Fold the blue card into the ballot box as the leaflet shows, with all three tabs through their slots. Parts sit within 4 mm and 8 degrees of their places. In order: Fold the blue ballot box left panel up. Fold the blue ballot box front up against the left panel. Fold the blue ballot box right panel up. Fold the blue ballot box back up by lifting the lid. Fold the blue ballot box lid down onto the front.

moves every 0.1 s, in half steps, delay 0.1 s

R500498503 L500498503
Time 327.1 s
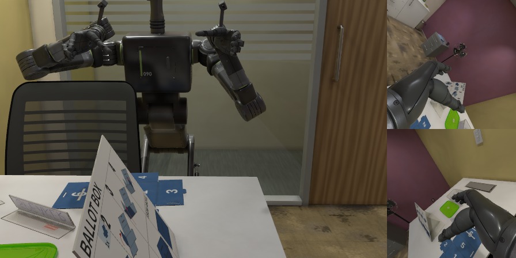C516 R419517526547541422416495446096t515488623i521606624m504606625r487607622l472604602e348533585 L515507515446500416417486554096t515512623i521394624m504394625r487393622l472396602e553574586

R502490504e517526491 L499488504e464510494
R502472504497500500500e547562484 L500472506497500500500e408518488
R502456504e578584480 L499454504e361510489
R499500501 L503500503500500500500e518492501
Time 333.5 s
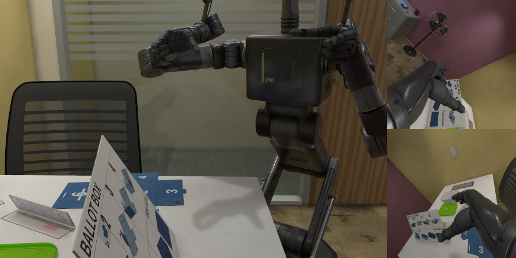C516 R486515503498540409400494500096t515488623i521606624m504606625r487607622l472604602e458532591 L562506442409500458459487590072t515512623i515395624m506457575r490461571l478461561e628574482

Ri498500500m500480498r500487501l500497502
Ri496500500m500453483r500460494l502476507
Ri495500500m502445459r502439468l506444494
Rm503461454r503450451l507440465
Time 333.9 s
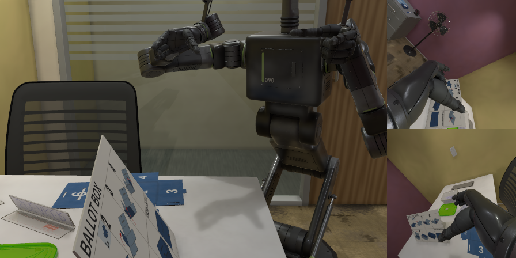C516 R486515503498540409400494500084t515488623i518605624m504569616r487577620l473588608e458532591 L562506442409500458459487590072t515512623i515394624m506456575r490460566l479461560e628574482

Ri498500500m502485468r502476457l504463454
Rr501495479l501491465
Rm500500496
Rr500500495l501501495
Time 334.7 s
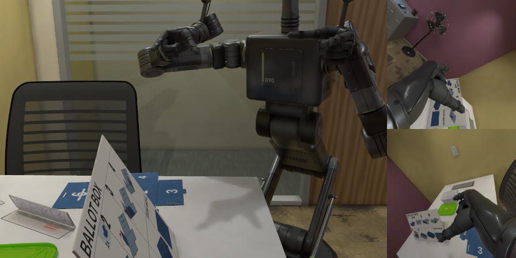C516 R484517502500545411400493496072t515488623i515606624m506544574r490540566l479539560e458532593 L559509444408502462462491592072t515512623i515394624m506456575r490460566l479461560e630576484

R454518474530480509500 L440552551479526475500e526518516
R451518474529480510500 L439554555479526475500e526514513
R452518472529480510500 L440554553481526474500
R454520474530480511500 L439554555479526473500
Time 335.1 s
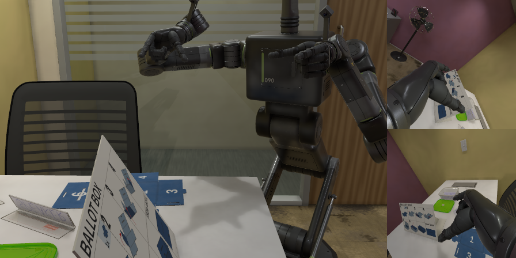C516 R476520497507559420402489484072t515488623i515606624m506544574r490540566l479539560e457531597 L549518453404512474475507597072t515512623i515394624m506456575r490460566l479461560e633579486

R455520472532480510500 L438552552479526473500
R454520471532478510500 L437554554478526474500
R455520469530478511500e502482483 L437554554479526475500e501496499
R456522471530480511500e503480479 L438554552481526474500
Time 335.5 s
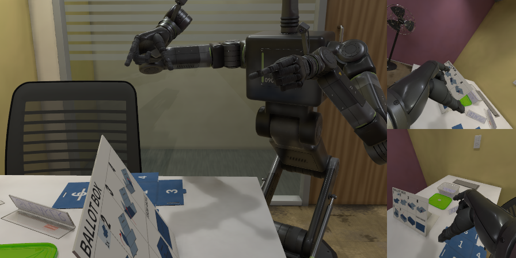C516 R466526492513577438407488465072t515488623i515606624m506544574r490540566l479539560e457529595 L535531465405528489497525597072t515512623i515394624m506456575r490460566l479461560e634581488

R455522469530480511500 L438552552481526474500
R455522469530480511500 L437554554479526473500
R455524469530480511500 L436554552479526475500
R456528468530480511500 L436554552479526475500
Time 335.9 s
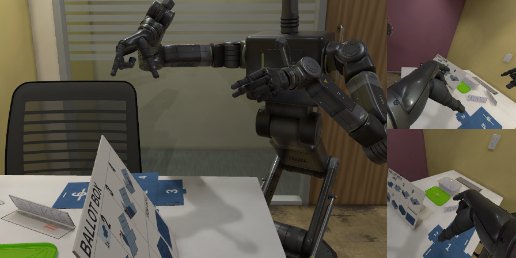C516 R458531487514588454413489452072t515488623i515606624m506544574r490540566l479539560e458526591 L524541474409542499516535592072t515512623i515394624m506456575r490460566l479461560e632579486

R456534465529478513500 L434556554479528475500e468486490
R456540465529478513500 L434556554478528474500e464482489
R458548466527478514500 L436558552479526475500e460482490
R459554465525476515500 L434558554478526477500
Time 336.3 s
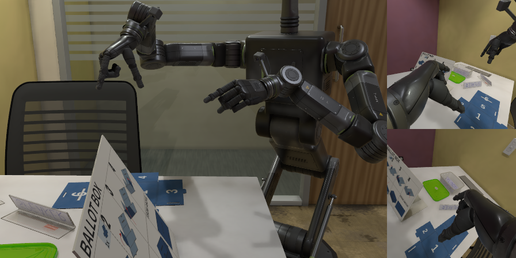C516 R449538481513596475421494439072t515488623i515606624m506544574r490540566l479539560e461524582 L511553484418557508538543582072t515512623i515394624m506456575r490460566l479461560e626577485

R462566462523476516500 L434560554478526477500
R462578459522476515500 L431562554478528477500
R469586460516476515500 L431562551478526477500
R476594464511478515500 L431564551478526477500e435476500
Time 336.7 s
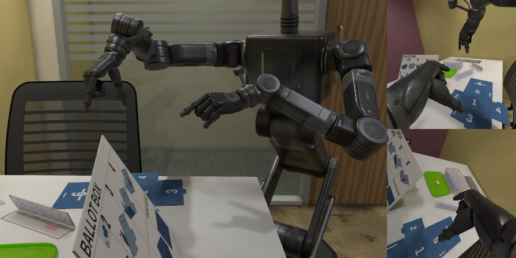C516 R441551474506600493432499426072t515488623i515606624m506544574r490540566l479539560e466524571 L498565495431571511558547566072t515512623i515394624m506456575r490460566l479461560e616575484

R486600468503480514500 L430566552478528477500e432472503
R493604472498482511500 L428568551476528478500e429472506
R500604476493484510500 L427570553478528480500e426474516
R505606480490486507500 L428572551478528480500e423472522
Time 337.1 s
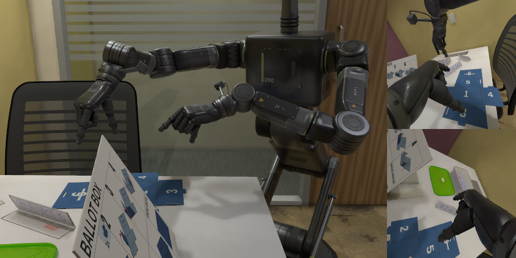C516 R436570468499600498444497417072t515488623i515606624m506544574r490540566l479539560e470532565 L484579505445582511576545547072t515512623i515394624m506456575r490460566l479461560e603570485

R506602481488488508500 L427572550477528481500e419470529
R508606483486488506500 L427574550477528481500e414468535
R509606481486488506500 L426576551477528481500e407456542
R509604481487488505500 L426576551478528480500e403452555
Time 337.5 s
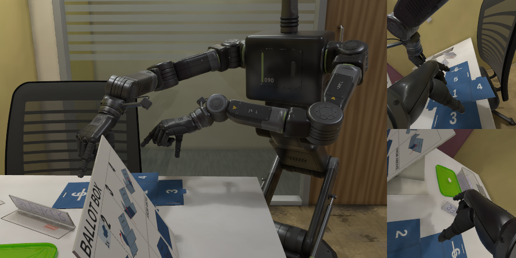C516 R437593463494599490453488413072t515488623i515606624m506544574r490540566l479539560e473546565 L469596515460591506590538522072t515512623i515394624m506456575r490460566l479461560e583563492

R511588483489488506500 L435564544480526484500e415460560
R508570488490490505500 L452550535485520486500e432474559
R505540494 L471526520491512495500e459484541
hold
